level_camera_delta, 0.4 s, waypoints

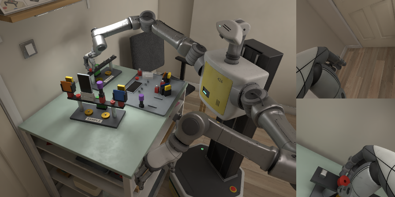R -393 733 1288, 0 100 -2, -81 1 58, 18, tips 16 34 134, 26 68 135, 7 69 134, -11 43 65. L 27 639 415, 0 100 0, 93 0 38, 104, tips 9 10 133, 25 -112 135, 6 -113 135, -11 -113 131. Base. Camera 872, 0 61 79, 100 0 0

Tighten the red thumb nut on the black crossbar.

R500499500502604499487t500505499i499498499m500498499r500500499 L500500500500500500500 B500500500
